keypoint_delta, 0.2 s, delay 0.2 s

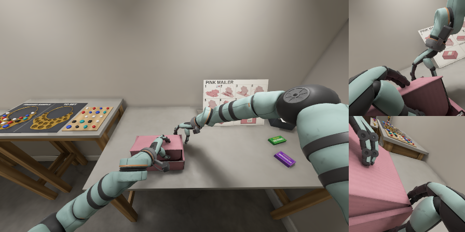R 35 480 413, -21 95 -22, -73 0 69, 60, tips 12 3 105, 18 76 106, 3 76 106. L -26 430 310, 48 82 32, 8 32 -94, 58, tips 13 -5 105, 18 -72 106, 4 -78 106. Base. Camera 544, 0 62 78, 100 0 0

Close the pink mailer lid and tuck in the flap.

R500500501503501496497501502t500500500i500500500m500501500 L499498515503488456504534430t500496500i500501500m499506500 B500500500
